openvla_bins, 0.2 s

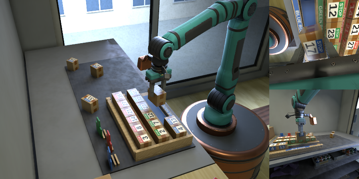R 105 13 1224, -2 83 56, -86 27 -42, 49. Camera 852, 0 -83 -56

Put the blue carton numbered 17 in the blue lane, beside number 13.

143 149 119 128 141 137 108
